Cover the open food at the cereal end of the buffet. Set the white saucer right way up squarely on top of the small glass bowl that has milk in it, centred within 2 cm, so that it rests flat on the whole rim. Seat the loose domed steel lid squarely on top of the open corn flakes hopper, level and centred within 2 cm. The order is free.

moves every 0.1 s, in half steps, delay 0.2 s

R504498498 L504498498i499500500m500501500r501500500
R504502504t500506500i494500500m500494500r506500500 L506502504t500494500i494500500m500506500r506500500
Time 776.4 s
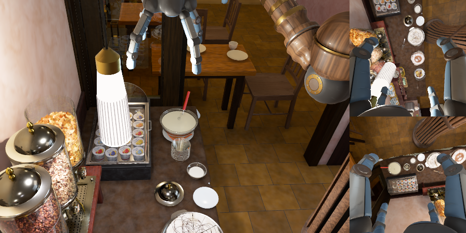C540 R570593552500600500424500435196t500390679i609500679m500609679r391500679e664552589 L498591427500600500576500565195t500610679i610500679m500390679r390500679e559552504

R504510512t500512500i489500500m500489500r511500500 L513508512t500488500i488500500m500512500r512500500
R503524528t500511500i489500500m500489500r511500500 L521516528t500489500i489500500m500512500r512500500
R503538546t500509500i489500500m500489500r511500500 L530526546t500491500i489500500m500511500r511500500
R504558556t500506500i489500500m500489500r511500500e512538523 L538538562500502500500t500494500i489500500m500511500r511500500
R502574562t500505500i489500500m500489500r511500500e513546525 L543548572500506500500t500495500i489500500m500511500r511500500
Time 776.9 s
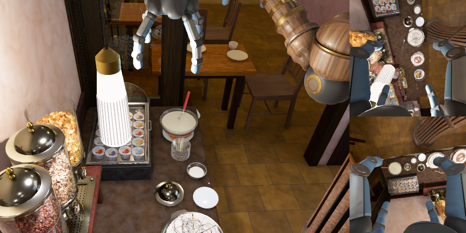C540 R570597557500600500424500435176t500402679i598500679m500598679r402500679e664554590 L500594431500600500576500565175t500598679i597500679m500403679r403500679e561554507

R501584555t500505500i496500500m500496500r504500500e511552526 L545556576500506500500t500495500i489500500m500511500r511500500e574554550
R499590543t500507500i496500500m500496500r504500500e505556524 L544558574500508500500t500493500i489500500m500511500r511500500e592530541
R496594533501498502500t500503500i500500499m500500499r500500499e504556522 L541560569500510500500t500492500i489500500m500511500r511500500e599516533
R497598521t500505501i484500500m500484500r515500500e501558520 L539564565502510499500t500491500i489500500m500512500r511500500e587534530
R496600513t500499500i499500500m500499500r501500500e497558517 L536568563502512499500t500491500i488500500m500512500r512500500e573554530
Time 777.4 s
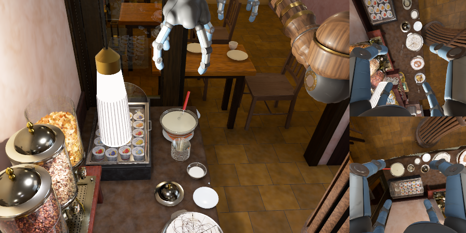C540 R569620572501600499424500435156t500412679i587500679m500587679r413500679e668567597 L511609452500600500580500560149t500588679i581500679m500419679r419500679e581565520

R491600509t500501499i497500500m500497500r504500500e493558513 L530572561500514500500t500491500i488500500m500512500r512500500e570560528
R491602504t500502499i505500500m500505500r495500500e492558511 L526578561500514500500t500491500i488500500m500512500r512500500e564560521
R493604499e491560509 L525580559502514499500t500491500i488500500m500512500r512500500e558564518
R493602495e487558506 L522582554503516501500t500490500i488500500m500512500r512500500e553558512
R492600488e486558503 L519586546501518502500t500488500i487500500m500512500r512500500e552558510
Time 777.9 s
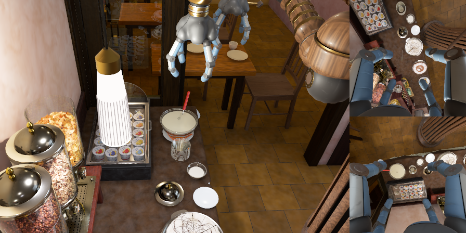C540 R567649576500600500424500435149t500414679i583500679m500583679r417500679e668582601 L520630471500600499587501550117t500574679i564500679m500437679r437500679e603578527

R492600484e485558501 L516588541500518500500t500488500i487500500m500513500r513500500e544556507
R493600481e484556499 L512592537502518499500t500488500i494500500m500506500r506500500
R492600479 L505596533503518501500t500487500i494500500m500506500r506500500
R491600478 L500598527501520502500t500487500
R492600475e480560492 L497598521501520502500t500492498i485500496m500515496r515500496e513556503
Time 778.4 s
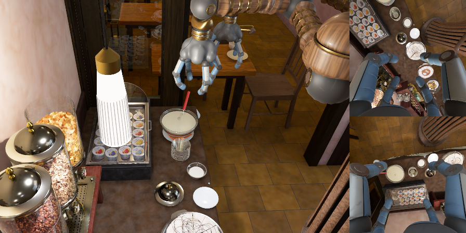C540 R565678574500600500424500435149t500415679i584500679m500584679r416500679e665597603 L524655484500600499594501535084t500556679i548500679m500452679r452500679e617594529

R494600474500498500500e478556491 L494600519503520501500t500498500i499500500m500501500r501500500e508554498
R492600470e478556487 L491600513503520501500t500499500i502500500e500560500
R493600468e477560485 L487602506501520502500e492564497
R493596468e476558483 L486600503501520502500e488562495
R492596466e477560480 L485600501503520501500t500499500r499500500e481562494
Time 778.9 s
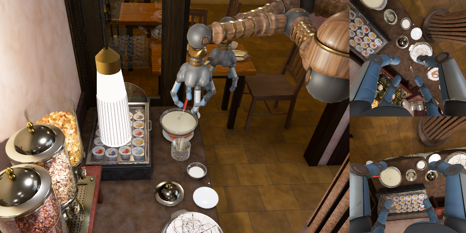C540 R562707567501600499425500434149t500415679i584500679m500584679r416500679e660614600 L523683491499600499599501516069t500546679i543500678m500457679r457500679e621611529

R493588468e477556480 L481600498503520501500e480562492
R495576471e481548480 L479602495501520502500e479564490
R496556478e486534485 L477600494501518502500
R499536485 L477600494501518502500
R500516491 L479600493501518502500
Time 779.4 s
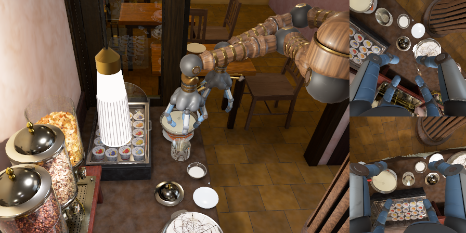C540 R560731560501600499425500434149t500415679i584500679m500584679r416500679e654628595 L518712491498600499600502497070t500545679i545500679m500456679r455500679e617628527

R502504495 L480600492501518502500
L479598493501516502500e473560478
L479598495502516504500e473556478
L480600496503514501500e474558475
L480600496503514501500e472558471
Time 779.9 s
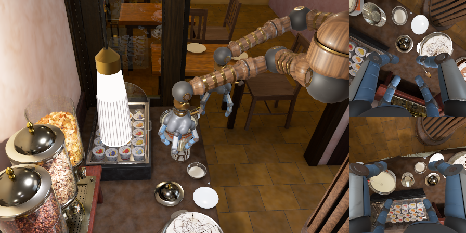C540 R560735559500600500425500434149t500415679i584500679m500584679r416500679e653631594 L511741490498600500598502480070t500545679i545500679m500455679r455500679e611647522

L482600500501512502500e476554470
L486602503501512502500e478554469
L490600507501510502500e487564460
L495596512501508502500
L498592514502506504500
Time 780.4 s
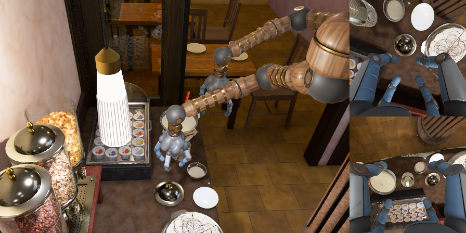C540 R560735559500600500425500434149t500415679i584500679m500584679r416500679e653631594 L506770491498600500595502468070t500545679i545500679m500455679r455500679e604662514

L500588518502504504500
L503578519501504502500
L505564515e479522481
L504544509
L502526504
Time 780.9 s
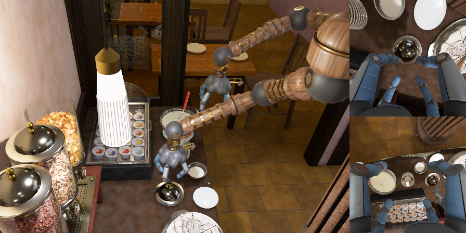C540 R560735559500600500425500434149t500415679i584500679m500584679r416500679e653631594 L506795495497600500593503464070t500545679i545500679m500455679r455500679e601676504

L501512502
L502504499
hold
hold
hold
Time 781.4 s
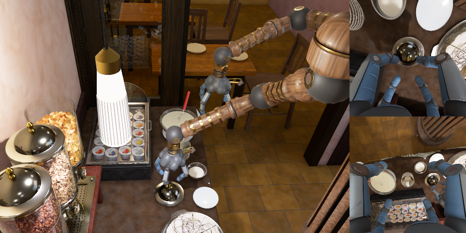C540 R560735559500600500425500434149t500415679i584500679m500584679r416500679e653631594 L506801496497600501593503464070t500545679i545500679m500455679r455500679e599678502

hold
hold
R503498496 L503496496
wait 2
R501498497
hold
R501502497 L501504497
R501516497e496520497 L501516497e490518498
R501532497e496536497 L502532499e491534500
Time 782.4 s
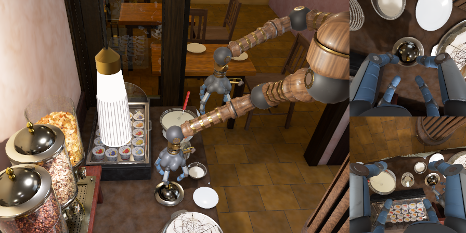C540 R560735558500600500425500434149t500415679i584500679m500584679r416500679e653631594 L506800496497600501593504464070t500545679i545500679m500455679r455500679e600678502

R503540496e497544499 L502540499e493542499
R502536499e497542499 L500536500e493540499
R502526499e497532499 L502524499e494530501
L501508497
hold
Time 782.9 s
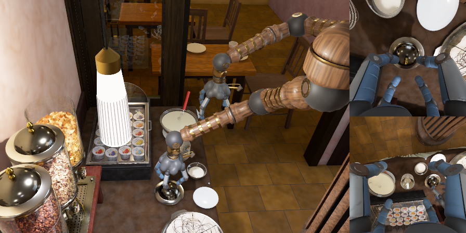C540 R560743558500600500425500434149t500415679i584500679m500584679r416500679e652640594 L506809496497600501593503464070t500545679i545500679m500455679r455500679e599686502

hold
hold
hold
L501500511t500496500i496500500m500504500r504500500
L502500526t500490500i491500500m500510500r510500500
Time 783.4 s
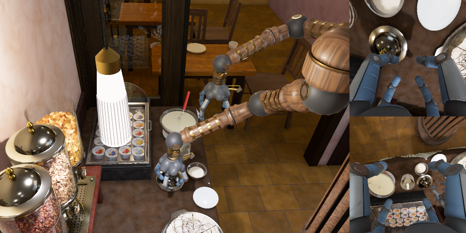C540 R560745558500600500425500434149t500415679i584500679m500584679r416500679e653641594 L506810496497600501593504464070t500545679i545500679m500455679r455500679e599688502

L505500545t500488500i488500500m500513500r512500500
L504500556t500488500i488500500m500513500r513500500
L504502556t500490500i488500500m500508500r511500500
L503506546t500495500i495500500m500506500r506500500
L502512526t500496500i495500500m500504500r505500500
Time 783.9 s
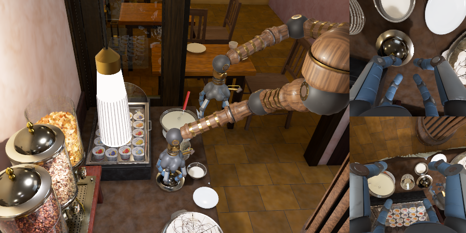C540 R560745558500600500425500434149t500415679i584500679m500584679r416500679e653641594 L506811505497600501593503464046t500533679i534500679m500467679r466500679e599687503

L501514511t500497499i495500498m500507498r505500498
L501516502t500499500i498500500m500502500r502500500
L500518500i499500500
L501518497m500499500e479504493
L501518497e479504495
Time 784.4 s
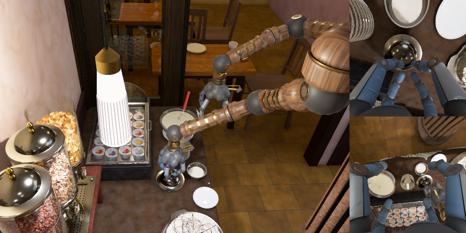C540 R560745558500600500425500434149t500415679i584500679m500584679r416500679e653641594 L507814513497600501593503464030t500525679i525500678m500475679r475500678e597687502

L501518497
L501518497
L502516499
L501512497
L502506499
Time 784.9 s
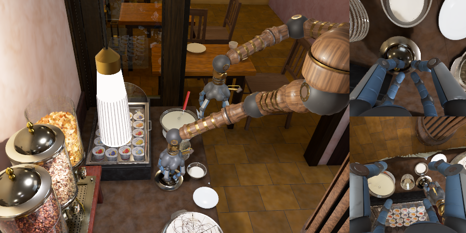C540 R560745558500600500425500434149t500415679i584500679m500584679r416500679e653641594 L506820513497600501593503464031t500526679i525500679m500475679r474500679e594689500

hold
hold
Lt500497500i498500500m500502500r504500499
Lt500495500i495500500m500504500r506500499
Lt500495500m500504500r506500500
Lt500495500i495500500m500505500r505500500
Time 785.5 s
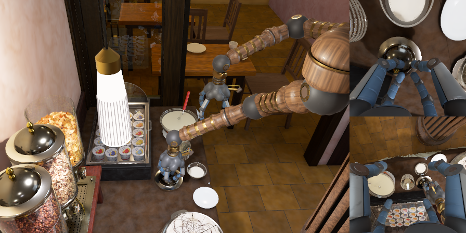C540 R560745558500600500425500434149t500415679i584500679m500584679r416500679e653641594 L506822513497600501593504464029t500525679i525500679m500475679r476500679e593690499

Lt500495500i495500500m500505500r505500500
Lt500495500i495500500m500505500r505500500
Lt500495500i495500500m500505500r505500500
Lt500495500i494500500m500505500r505500500
Lt500495500i494500500m500505500r506500500
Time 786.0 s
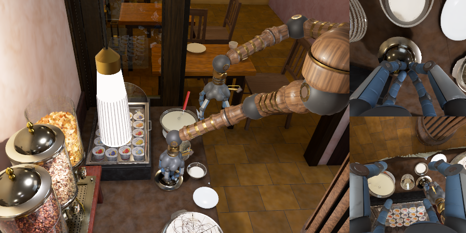C540 R560745558500600500425500434149t500415679i584500679m500584679r416500679e653641594 L507822513497600501593504464015t500516679i518500679m500482679r484500679e593690499

Lt500494500i494500500m500505500r506500500
Lt500494499i494500499m500506499r506500499
Lt500494499i493500499m500506499r506500499
Lm500507499
Lt500494497i493500496m500506497r508501496
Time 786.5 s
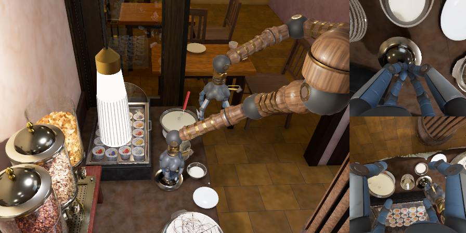C540 R560745558500600500425500434149t500415679i584500679m500584679r416500679e653641594 L507822513497600501593504464004t500511680i512500680m500487680r488499681e593690499

Lt500492496i490500495m500509495r510501495
hold
hold
Lt500493496i491500495m500508496r509500495
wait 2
Lt500494496i492500495
hold
Li492499496m501508496r508499496
L501488497t500494497m501507496
L501476497
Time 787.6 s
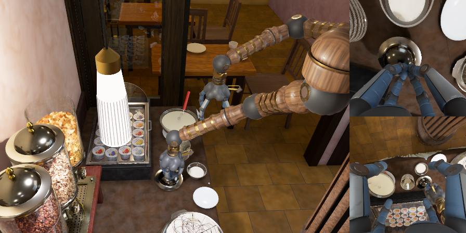C540 R560745558500600500425500434149t500415679i584500679m500584679r416500679e653641594 L507822513497600501593504464002t500510680i511499680m500488680r489499681e593690499

L502462499i492499496
L502452499t500495497
L504458498e504480518
L501472497i493500496r507499496
L501486497m500507496
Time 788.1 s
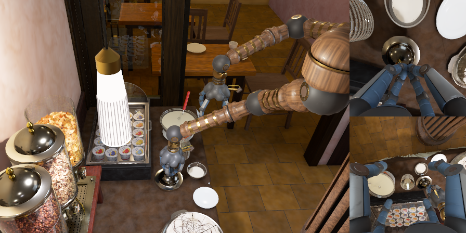C540 R560745558500600500425500434149t500415679i584500679m500584679r416500679e653641594 L506813513496600501593504464003t500510680i511499681m501488680r489499681e597687502

hold
L501498497i493500496
hold
L502498499t500496497r506498496
L501498502t500501498i499500497m501501497r500498497
L499500507t500512499i510500499m501491499r489498499
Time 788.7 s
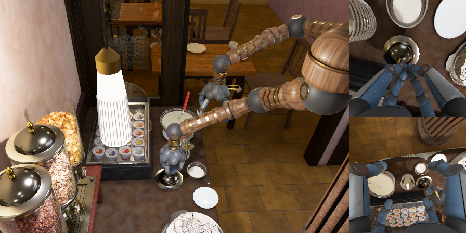C540 R560745558500600500425500434149t500415679i584500679m500584679r416500679e653641594 L507811513497600501593504464003t500510680i511499680m500488680r489499681e598685504

L498500510t500520501i517499499m501484499r482499499
L498498510t500516500i516499500r483499500
L498498510t500508500r489500501
L498500510t500501499i504500500m499496500r496501500
L499500512i501501500m499499500r500501500
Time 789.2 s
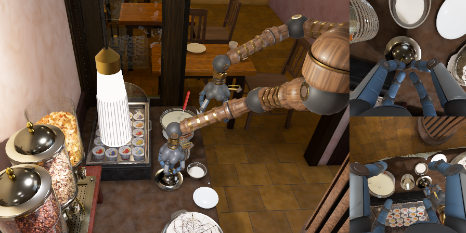C540 R560745558500600500425500434149t500415679i584500679m500584679r416500679e653641594 L506811515497600501593503464032t500527679i524499679m501476678r475497679e597685504

L499498512t500499500i499501500r501501500
L498498510m500501500r501501500
L498500510
L500498509t500499500r501501500
L499498507
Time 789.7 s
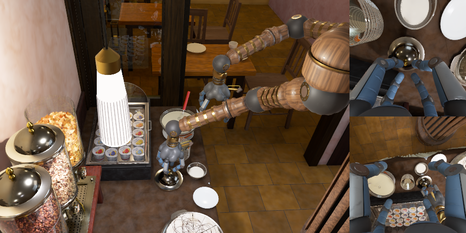C540 R560745558500600500425500434149t500415679i584500679m500584679r416500679e653641594 L505811519497600501593503464036t500528679i528499679m500472679r472498679e595685504

Li499501500r501501500
hold
hold
L502504499t500499499i498500499m499501499r502500499
L502512499t500496498i493500497m499506497r507500497
